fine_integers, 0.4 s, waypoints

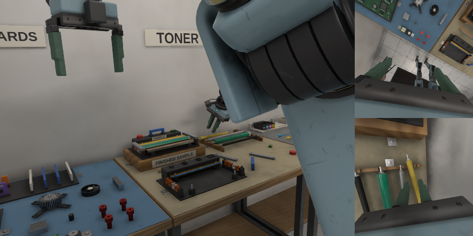R 670 -438 73, 44 5 -90, 89 -10 43, 24. L 426 284 387, 0 0 -100, 0 -100 0, 110. Base. Camera -39 533 384, 68 -70 -21, -73 -69 -5
67007,-43750,7286,20852,19021,5339,2383,42568,28370,38662,31415,9,23,11000,0,0,0

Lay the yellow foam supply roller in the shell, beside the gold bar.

68872,-44123,3088,20740,19377,5461,2383,42555,28406,38642,31411,9,18,11000,4,-20,-1
